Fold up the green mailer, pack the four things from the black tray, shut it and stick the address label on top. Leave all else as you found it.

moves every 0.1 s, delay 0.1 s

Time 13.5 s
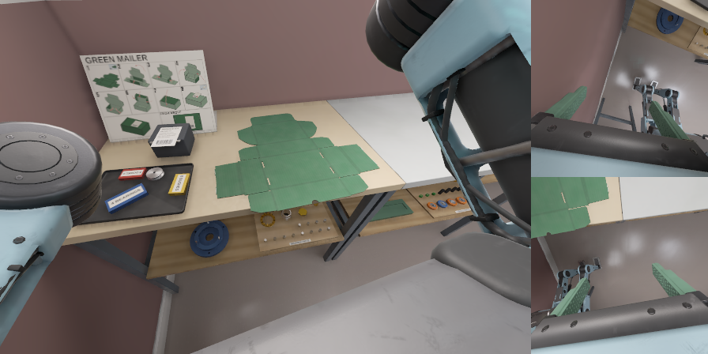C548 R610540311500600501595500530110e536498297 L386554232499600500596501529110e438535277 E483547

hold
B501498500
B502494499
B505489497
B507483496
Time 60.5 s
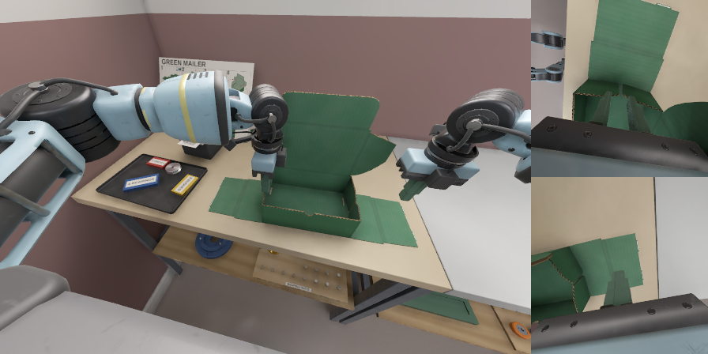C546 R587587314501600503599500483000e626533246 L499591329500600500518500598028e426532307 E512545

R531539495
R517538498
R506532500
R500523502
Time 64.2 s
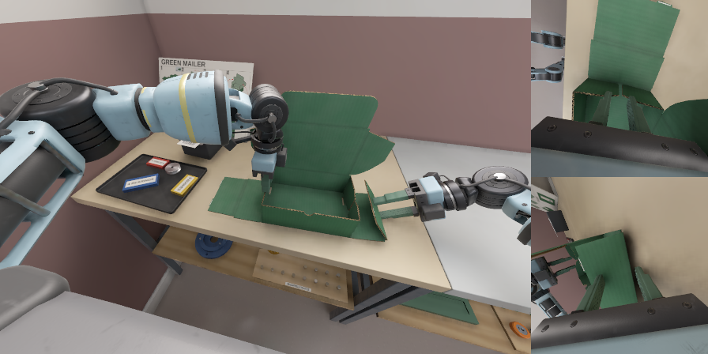C546 R571600315420557515557582491054e633556233 L499591329500600500518500598028e425532307 E512545

R485477504499500499500
R482480504498499495500
R478484505497499487500e494478517
R475488506497500480496e490471524
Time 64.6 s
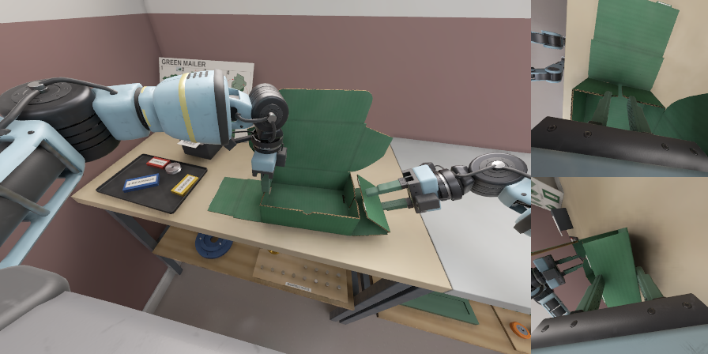C546 R564591317423562513561578490055e631550238 L499590329500600500518500598028e425532307 E512545

R473493506498503472500e485465528
R473497506500505466497
R475499505503505464500
R481502504505505467500 L498513500
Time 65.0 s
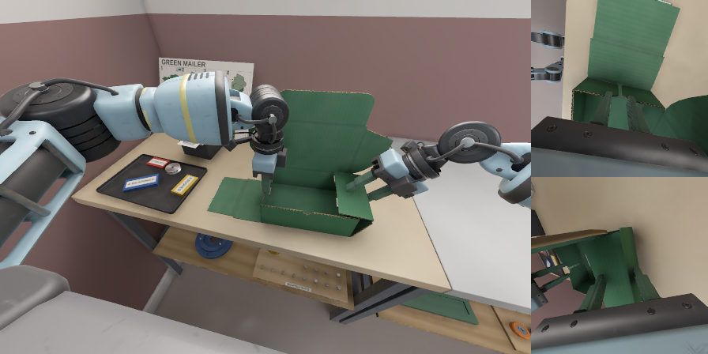C546 R554589318452586515585550486049e626539247 L499591329500600501518499598027e425532307 E512545

R490501503504503480500
R495500503502501493500
hold
hold
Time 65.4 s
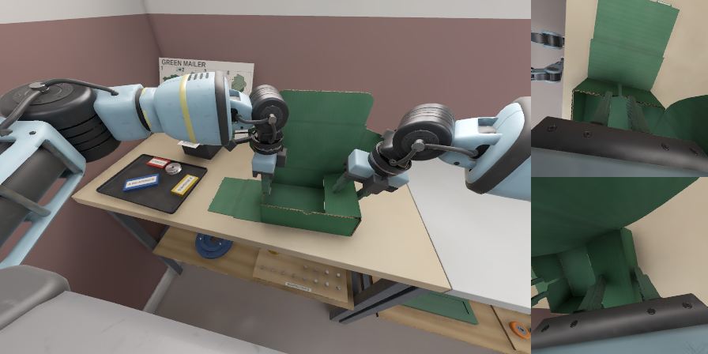C546 R550589319482596522596522484050e617530256 L499591329500600501518499598027e425532307 E512545

R497500502
hold
R497501502501501500500
R497503504505501494500
R497505506509501487497
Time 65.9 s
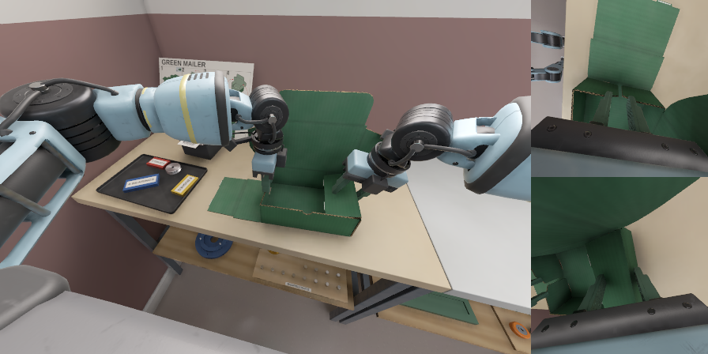C546 R550589319483596522596521483050e617529256 L499591329500600501518499598027e425532307 E512545

R497509505511502486500e488490509
R498513503511502488495e491493507
R500515502511501491500e494498505
R500517502510500494500e497505504
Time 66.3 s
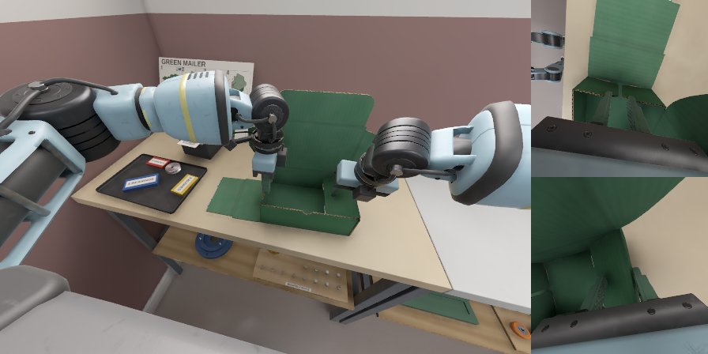C546 R550592320503593537598504483045e613525259 L499591329500600500518500598027e426532307 E512545

R503518501507500495500
R507518500505500495500
R511514500503500493500
R514510499500500492464
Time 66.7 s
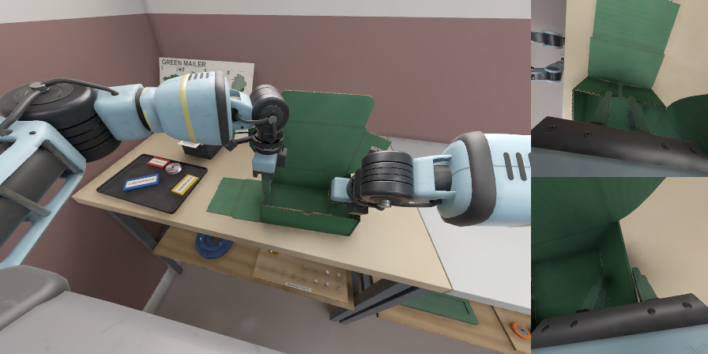C546 R552599320512587548599495483045e612528261 L500591329501600500518500598027e426532307 E512545

R510506500
R508503501499501497500
hold
hold
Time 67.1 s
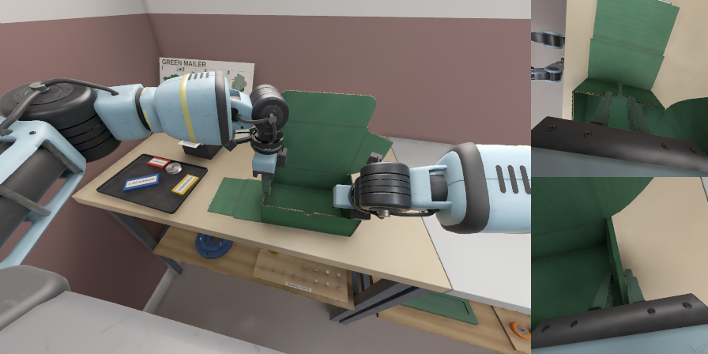C546 R555601319516586548598491484016e612528261 L499591329500600500518500598027e426532307 E512545

hold
hold
R500508502500501496497
R500515502500501496496
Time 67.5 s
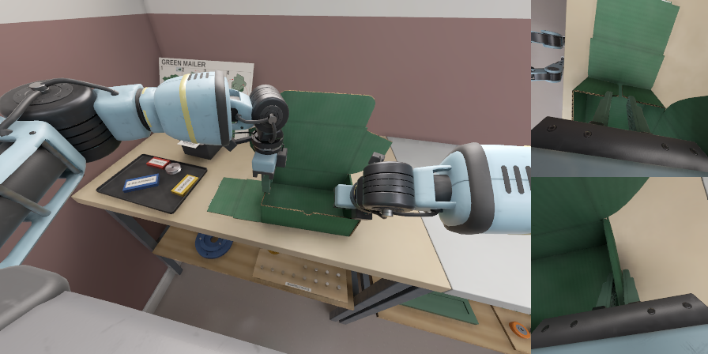C546 R555601319514586548598492484013e613528260 L499591329500600500518500598027e425532307 E512545

R500519502499501497497
R499522502
R500522502
R499522502499501497508
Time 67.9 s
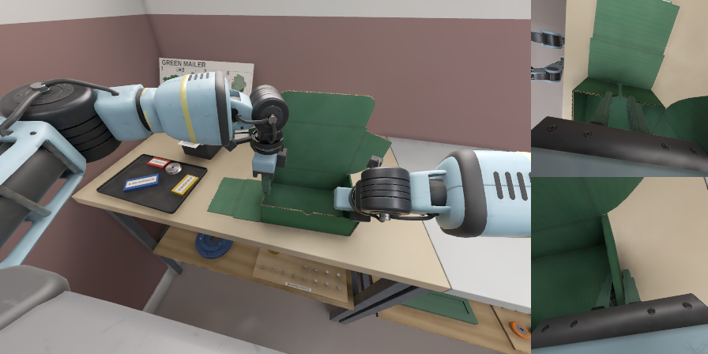C546 R556603320515586549598492484014e613530261 L499591329500600501518499598027e426532308 E512545

R499517503
R499512504
R499511504
hold
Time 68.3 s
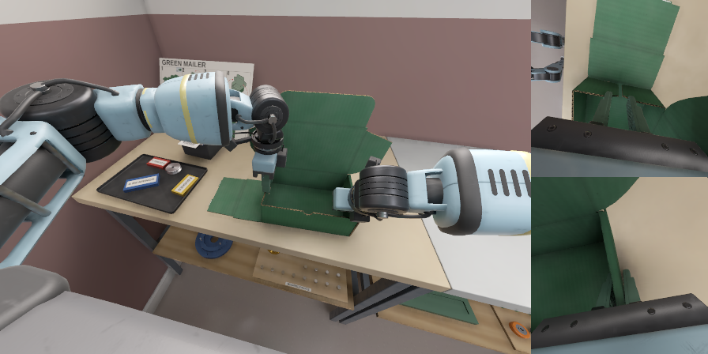C546 R556604319515587546598491484014e612530261 L499591329501600501518499598027e426532307 E512545

hold
R499511504502501497504
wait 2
R499511504502500497500
R499513504502500497490
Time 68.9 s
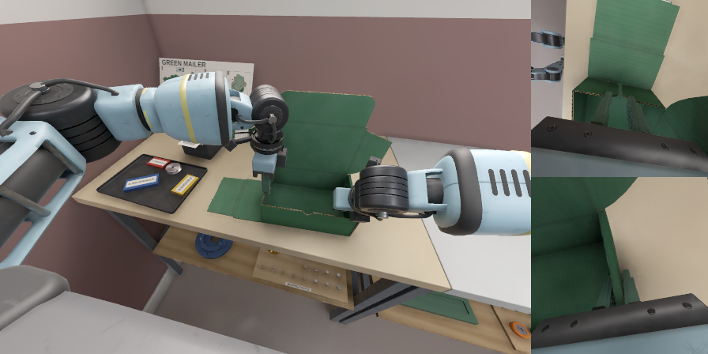C546 R556604319515587546598491484013e612530261 L499591329500600501518499598027e426532307 E512545

R499516504
R499520504
R500522504
R500523504
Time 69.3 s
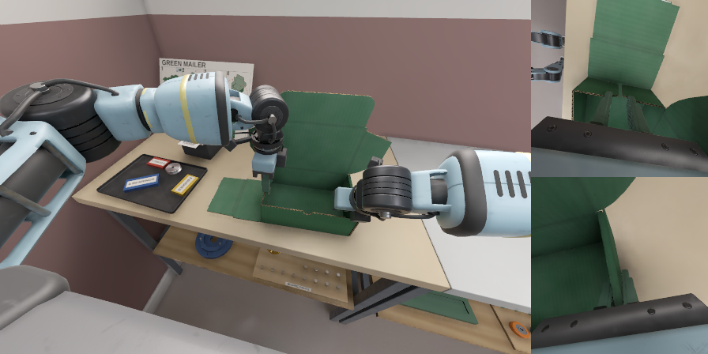C546 R555604319512588547599495484010e613531261 L499591330500600501518499598027e425532308 E512545

hold
R500502503499500500500 L500502504499500500500
hold
R500502504500500497510 L499503503501500500500
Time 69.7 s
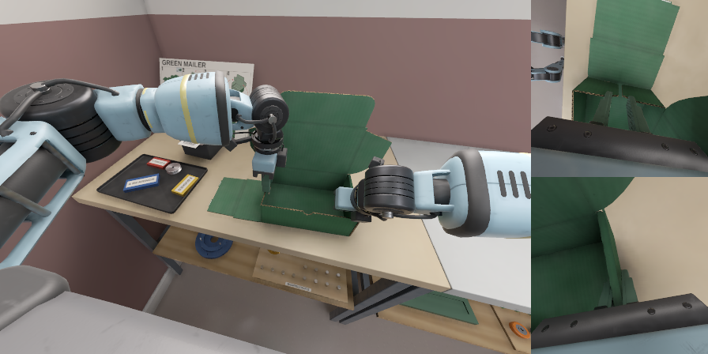C546 R555604319510588546599497484009e615531259 L500590329500600500518500598027e426532307 E512545

R500502501500500497504
hold
hold
hold
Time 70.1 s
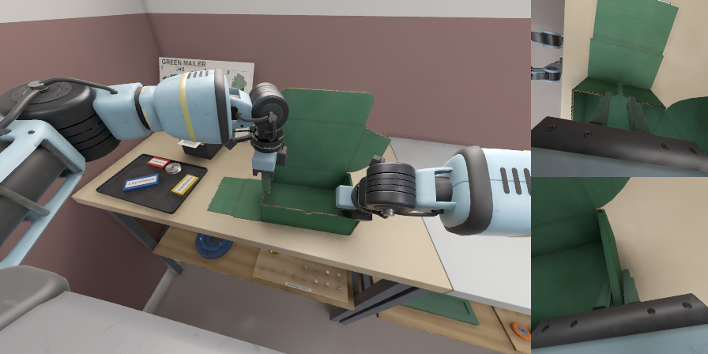C546 R555603319510588546599496485013e614531259 L499590330501600501518499598028e426531307 E512545

R500503500501501498496 L500505499
R501503500502501494500 L500509499
R501504500503502490500 L500514499
R501504501503502491500 L499515500
